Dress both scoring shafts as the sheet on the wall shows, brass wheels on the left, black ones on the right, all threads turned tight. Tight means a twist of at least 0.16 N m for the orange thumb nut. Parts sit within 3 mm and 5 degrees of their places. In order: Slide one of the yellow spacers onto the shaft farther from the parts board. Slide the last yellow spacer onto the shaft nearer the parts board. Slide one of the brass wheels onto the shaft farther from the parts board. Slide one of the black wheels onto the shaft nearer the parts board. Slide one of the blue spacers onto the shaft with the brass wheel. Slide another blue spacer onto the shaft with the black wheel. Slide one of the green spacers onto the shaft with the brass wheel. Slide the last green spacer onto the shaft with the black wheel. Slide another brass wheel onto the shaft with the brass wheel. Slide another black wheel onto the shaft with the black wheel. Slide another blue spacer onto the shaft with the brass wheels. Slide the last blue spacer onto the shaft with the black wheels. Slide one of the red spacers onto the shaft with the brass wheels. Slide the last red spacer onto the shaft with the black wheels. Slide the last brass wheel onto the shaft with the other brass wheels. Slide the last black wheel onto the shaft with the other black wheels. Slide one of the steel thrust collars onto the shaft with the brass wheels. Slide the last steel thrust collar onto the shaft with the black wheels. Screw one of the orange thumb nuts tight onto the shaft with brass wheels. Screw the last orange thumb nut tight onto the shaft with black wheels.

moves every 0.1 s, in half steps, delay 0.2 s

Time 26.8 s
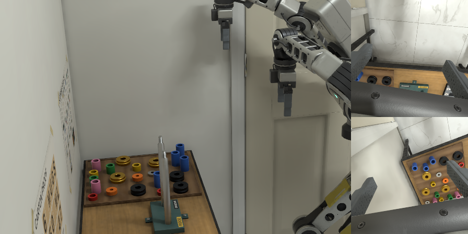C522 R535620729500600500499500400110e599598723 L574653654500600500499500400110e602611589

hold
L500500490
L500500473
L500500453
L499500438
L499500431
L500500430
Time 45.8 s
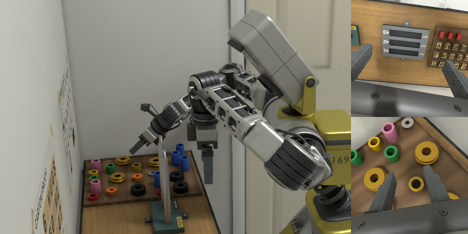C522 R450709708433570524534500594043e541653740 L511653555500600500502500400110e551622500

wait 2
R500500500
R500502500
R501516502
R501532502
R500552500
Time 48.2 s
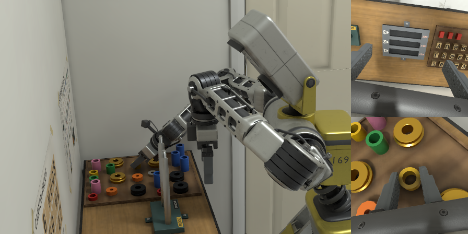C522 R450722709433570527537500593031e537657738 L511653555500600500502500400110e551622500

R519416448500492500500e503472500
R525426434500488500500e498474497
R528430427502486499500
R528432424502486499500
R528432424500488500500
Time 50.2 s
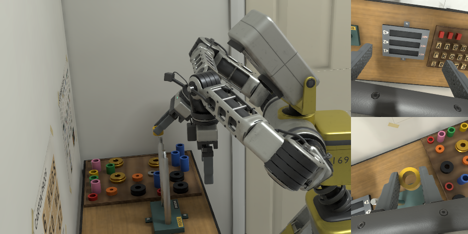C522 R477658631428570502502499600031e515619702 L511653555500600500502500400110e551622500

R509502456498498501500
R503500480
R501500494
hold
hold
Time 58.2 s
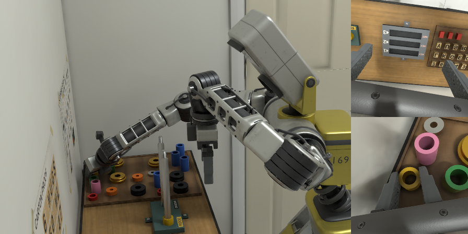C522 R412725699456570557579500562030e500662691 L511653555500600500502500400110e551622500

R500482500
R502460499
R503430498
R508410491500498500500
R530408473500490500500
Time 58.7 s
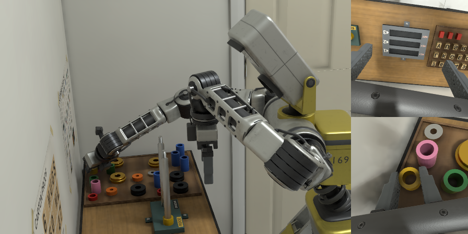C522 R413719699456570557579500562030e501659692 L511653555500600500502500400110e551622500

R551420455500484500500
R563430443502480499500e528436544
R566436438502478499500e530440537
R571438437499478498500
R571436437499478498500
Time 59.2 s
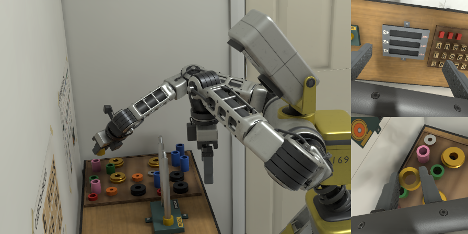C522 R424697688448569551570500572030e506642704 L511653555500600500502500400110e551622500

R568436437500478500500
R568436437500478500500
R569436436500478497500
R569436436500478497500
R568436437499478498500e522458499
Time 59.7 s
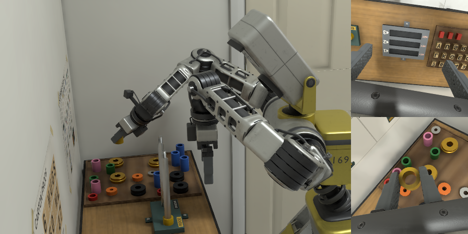C522 R443679671439569538553500585030e514630711 L511653555500600500502500400110e551622500

R568438437499476498500e521458494
R568438434500476500500e519460488
R570442433500478500500
R575462429499480498500
R575482429500482497500
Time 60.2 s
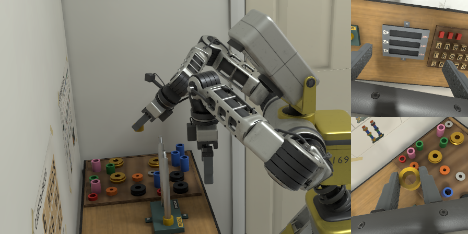C522 R462662654432569524533500594030e519620710 L511653555500600500502500400110e551622500

R558496447502486499500
R538504464500492500500
R517506482
R505502494499498498500
hold
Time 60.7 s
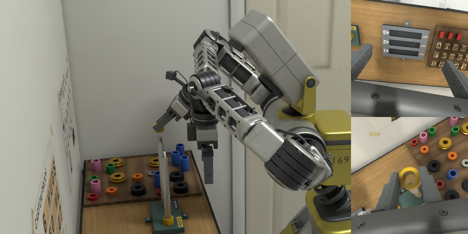C522 R477658640430569516521499598030e520613704 L511653555500600500502500400110e551622500

hold
R500516500
R500532500
R500544500
R500552500e487512492
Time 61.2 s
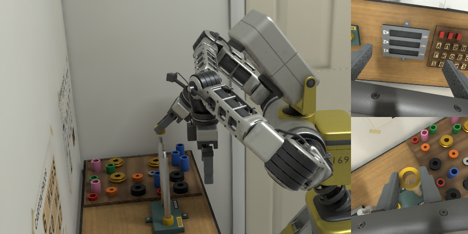C522 R477661640430570515521500598030e519614704 L511653555500600500502500400110e551622500

R500564500
R500574500
R498592501
R500602500
R500606500e466548475
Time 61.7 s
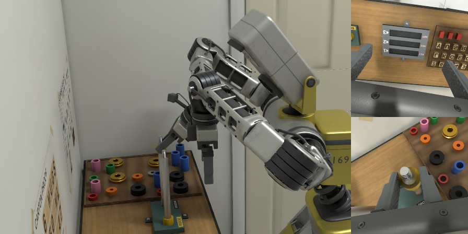C522 R477678640430570515521500598030e514619702 L511653555500600500502500400110e551622500

R501606502e469550476
R501604502e470558473
R500604503e472562476
R501594502e476560475
R501580502e482554479
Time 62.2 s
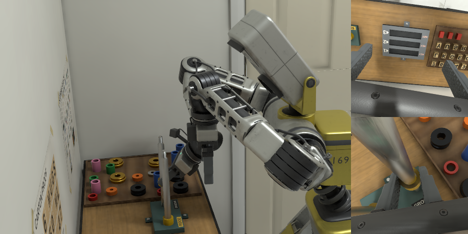C522 R477707640430570515521500598030e505633695 L511653555500600500502500400110e551622500

R501556502e489538486
R501532502
R501512502
hold
R501500502
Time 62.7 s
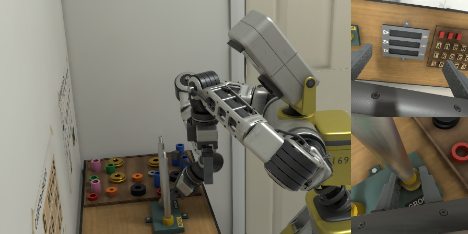C522 R477723640430569515520500598030e501645691 L511653555500600500502500400110e551622500

hold
R500500503502502499512
hold
R501500502500500500500
hold
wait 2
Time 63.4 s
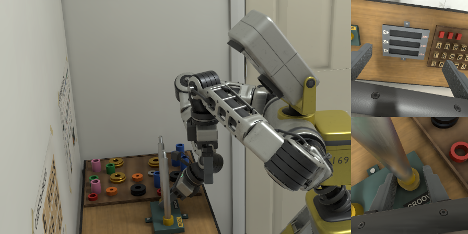C522 R477723640430569515521500598042e501646691 L511653555500600500502500400110e551622500

hold
hold
R497498500
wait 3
R516492495500500493500
R534484492498500484500
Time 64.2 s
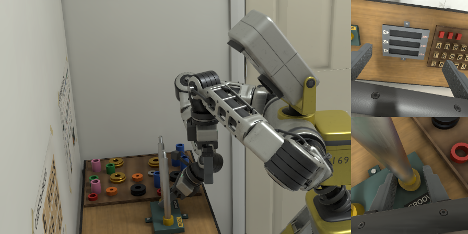C522 R477723640430569515521500598042e501645691 L511653555500600500502500400110e551622500

R554472489494500475500
R565466494492500469528e515466526
R550470517493502470500e522470546
R522478546495504474500
R497484577496504478500
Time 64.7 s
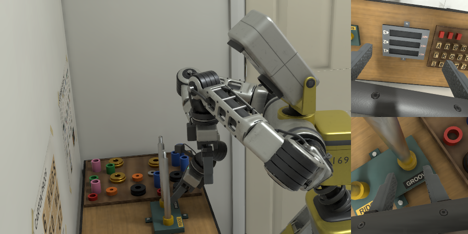C522 R488717638443581512521500598053e503641694 L511653555500600500502500400110e551622500

R480488597497504482500
R465490604497504490500e578500604
R450490597498506494500
R428492581501508504500
R411496569505508514500
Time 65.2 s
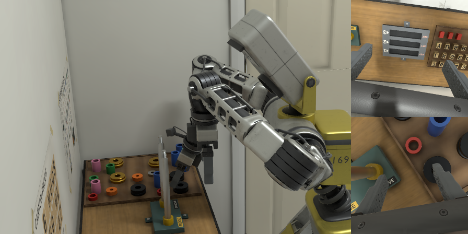C522 R487713659459590510524500597070e518638721 L511653555500600500502500400110e551622500

R402498556507508520500e502506503
R399500548508508521500e490504493
R395498543508506524500e483508488
R396500545509508526500e481510484
R398500544509508526500e477510480
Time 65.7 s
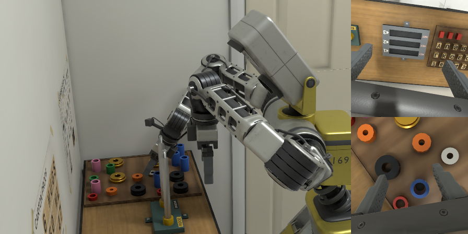C522 R463711677450585517531500595070e524641727 L511653555500600500502500400110e551622500

R403498540510506523500
R426496531508504517500
R452498519504504512500
R476498505
R493500500
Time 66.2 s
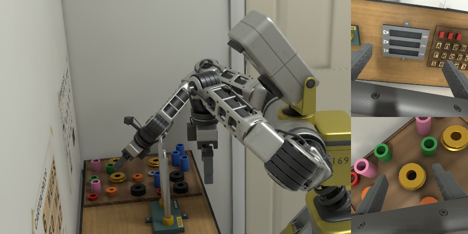C522 R438711689436572526537499593070e519644723 L511653555500600500502500400110e551622500

hold
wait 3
R502502499
hold
hold
hold
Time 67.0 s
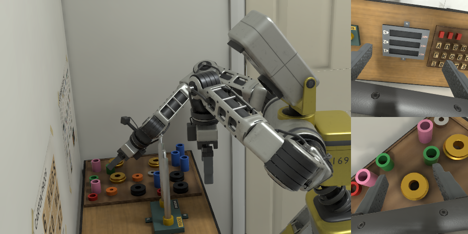C522 R435711690434570527538500593070e518645722 L511653555500600500502500400110e551622500

R499516498
R499534498
R500554500
R500564500
R500552500e486524488
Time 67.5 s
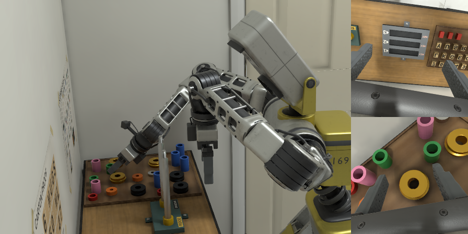C522 R434716690434570527538500593070e517646721 L511653555500600500502500400110e551622500

R500530500e491512492
R500512500e498504497
hold
hold
R500498500500500500477
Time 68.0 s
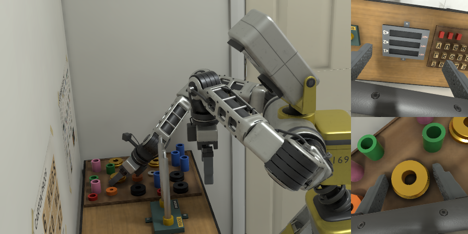C522 R434726690434570527538500593070e514652719 L511653555500600500502500400110e551622500

hold
hold
hold
hold
hold
hold
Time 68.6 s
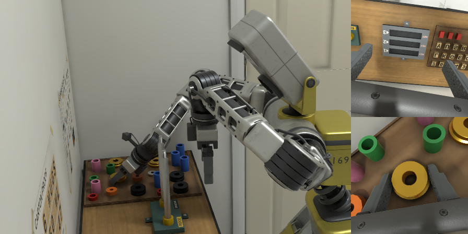C522 R434726690434570527538500593056e514652719 L511653555500600500502500400110e551622500

hold
R500484500
R502462499
R500428497
R505406494501498502500e521452514
R519402476501494502500e521448512
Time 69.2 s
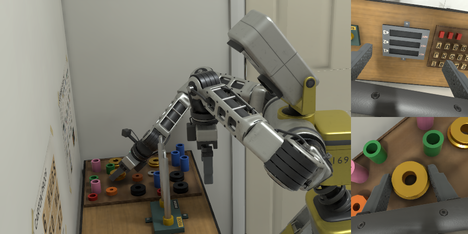C522 R435721689434570527538500593056e515650720 L511653555500600500502500400110e551622500

R535408456500490500500e521456512
R545414447500486500500e522458509
R550420443500486500500
R550422440500486500500
R550420440500484500500
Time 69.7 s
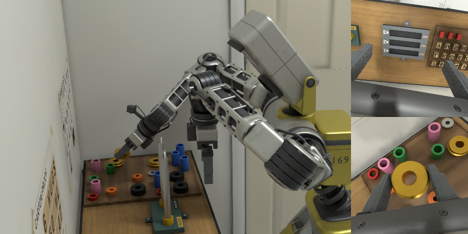C522 R443696680432570521530500596056e521638724 L511653555500600500502500400110e551622500

R550420440500484500500
R550422440500486500500e512456489
R549422439500486500500e511454484
R551420437500484500500e511456482
R551422437500484500500e509456478
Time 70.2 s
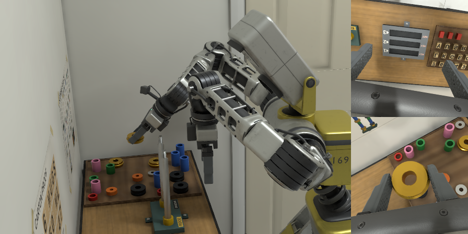C522 R457675664429570512516500599056e525628723 L511653555500600500502500400110e551622500

R550428433501486502500e503456470
R546452418501490502500e489456451
R544476405500492500500e479458431
R538492397e471462417
R536500398498496501500e470468410
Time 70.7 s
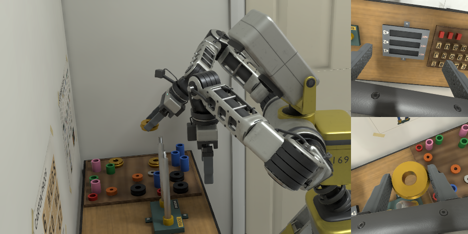C522 R470659644428570504504499600056e526616715 L511653555500600500502500400110e551622500

R535504399498496501500e475472406
R532504406e482478409
R523502428500498500500e490486430
R515500454
R509498478
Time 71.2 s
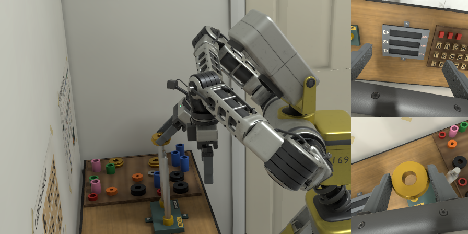C522 R479659618428570501501499600056e519607690 L511653555500600500502500400110e551622500

hold
hold
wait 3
R500498503
hold
hold
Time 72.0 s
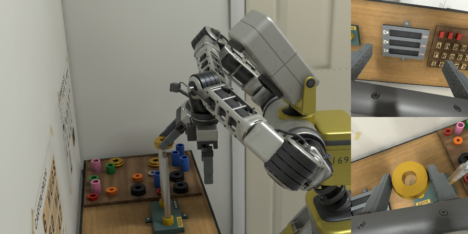C522 R481659614428570501501500600056e518606684 L511653555500600500502500400110e551622500

hold
R499512498
R499526498
R500540500
R502548499500498500500
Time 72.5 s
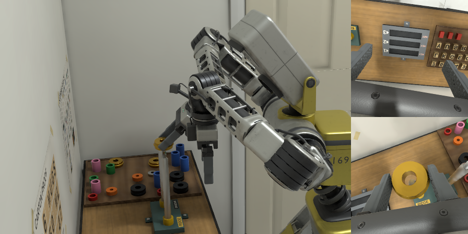C522 R480661614428570501501500600056e518607684 L511653555500600500502500400110e551622500

R502558499
R500566500
R500580500e476528478
R501590502e474534472
R500596500e470542470
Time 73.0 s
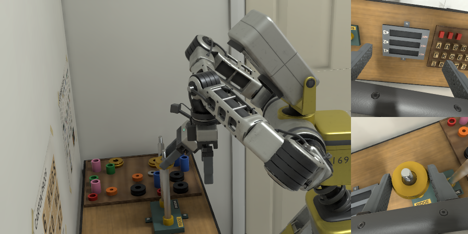C522 R480677614428570500500500600056e513612681 L511653555500600500502500400110e551622500

R500598500e470550467
R501598502e472554466
R501596502e473558468
R501586502e478554471
R501572502e483550478
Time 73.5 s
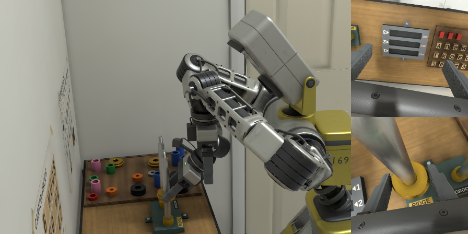C522 R480704614428570500500500600056e505624673 L511653555500600500502500400110e551622500

R501546502e491532484
R500524500e496516491
R500510500
hold
hold
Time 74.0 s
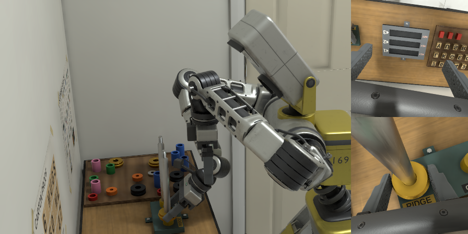C522 R480718614428570500500500600056e501635668 L511653555500600500502500400110e551622500

R501502502500500500512
hold
hold
R500500500
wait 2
R512492499499500496500
R527482500500500490500
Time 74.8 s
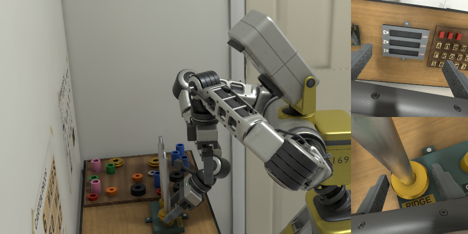C522 R480718614428569500500500600068e501636667 L511653555500600500502500400110e551622500

R547470503500500483500
R556466511499500478496
R542472533500500480500e512468546
R520484560501500484500
R501494582501500484500
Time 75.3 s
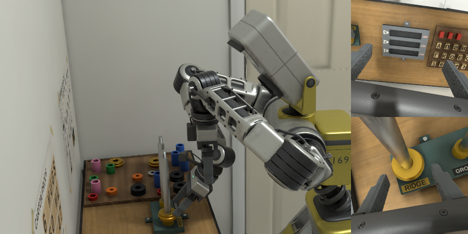C522 R489713615437577500500500600064e502631672 L511653555500600500502500400110e551622500

R489500596500500487500
R484500602500500490500e540492617
R481500602e549494613
R479500598500500497500e556518618
R472502596e561548622
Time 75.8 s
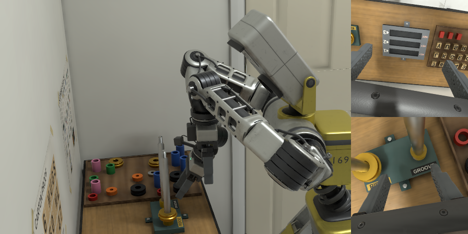C522 R490711637447585500500500600064e509627698 L511653555500600500502500400110e551622500

R459502593501500502500e565562611
R442500583502500509500e562560586
R423500557500498517500
R407502532500498523500
R401502514501498524500
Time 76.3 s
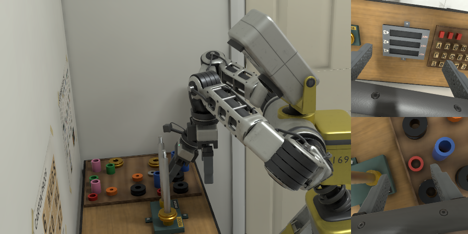C522 R480711662446584499499500600064e525639728 L511653555500600500502500400110e551622500

R408500504501498524500
R432498499500498520500e480506483
R456498498498498514500
R478498497
hold
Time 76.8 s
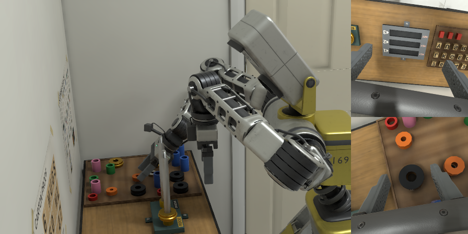C522 R457711667430572498497499600064e524644728 L511653555500600500502500400110e551622500

hold
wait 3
R499500498
hold
hold
hold
